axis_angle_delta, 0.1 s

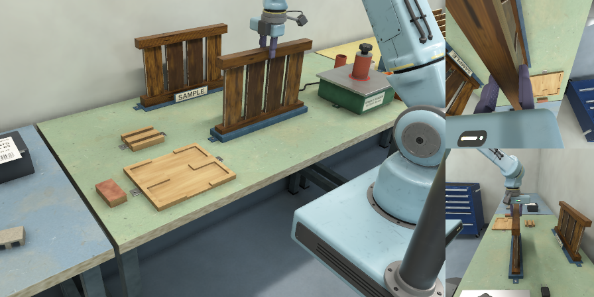R 579 -68 232, 0 0 -100, -100 0 0, 29. Base. Camera -206 688 592, 67 -51 -53, -59 -81 2

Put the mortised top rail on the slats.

position: 0.0 -0.1 -0.7; rotation: -0.27 -0.96 0.07 0.1; gripper: 0.0
base: 0.0 0.0 0.0
